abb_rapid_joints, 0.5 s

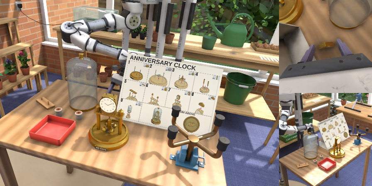R joints 22 83 -120 141 26 -97 -63, 553 220 24, 64 9 -76, 15 -99 1, 72. Torso joints 649. Base. Camera 1145 872 567, -67 -55 -50, -67 74 9
MoveAbsJ [22.3,82.6,-119.9,141.3,25.6,-96.8,-62.8], vmax, fine, tool0;
g_MoveTo 71.8;
Set_torso [649.1];
Set_base [0.0,0.0,0.0];

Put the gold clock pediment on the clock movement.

MoveAbsJ [22.4,82.3,-121.1,140.1,24.4,-95.4,-62.9], vmax, fine, tool0;
g_MoveTo 12.5;
Set_base [-0.1,0.2,0.0];
